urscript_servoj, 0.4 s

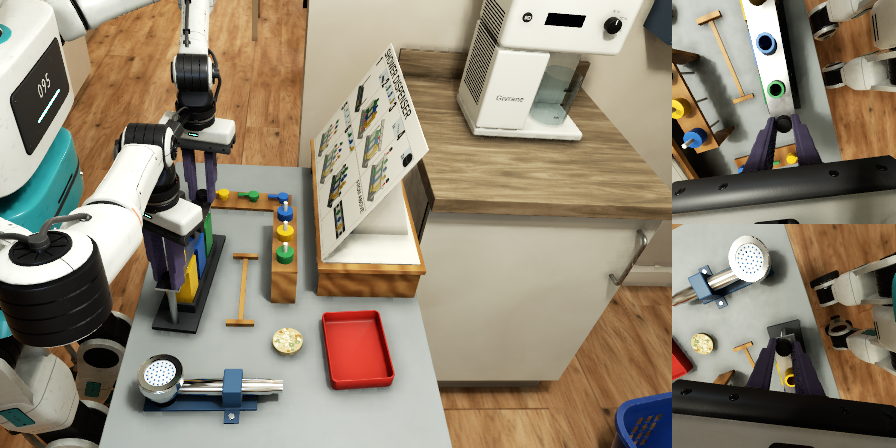R joints 102 40 -102 130 -86 81 -150, 321 -130 954, 0 0 -100, -86 51 0, 25. L joints 108 31 -108 121 99 -75 165, 352 98 953, 0 0 -100, -98 19 0, 25. Torso joints 386. Base. Camera 481 -770 1638, 13 75 -65, 99 -8 10
servoj([1.7755, 0.7036, -1.7738, 2.2771, -1.4979, 1.4155, -2.6234]) # right
rq_move(205) # right
servoj([1.8770, 0.5452, -1.8892, 2.1103, 1.7240, -1.3083, 2.8817]) # left
rq_move(205) # left
set_torso([0.386])
set_base([0.000, 0.000, 0.0000])

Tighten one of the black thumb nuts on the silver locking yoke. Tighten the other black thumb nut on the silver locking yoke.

servoj([1.7950, 0.7007, -1.7894, 2.2784, -1.4897, 1.4039, -1.7910]) # right
rq_move(227) # right
servoj([1.8569, 0.5502, -1.8645, 2.1046, 1.7225, -1.3313, 2.0440]) # left
rq_move(227) # left
set_torso([0.385])
set_base([0.000, 0.000, -0.0001])
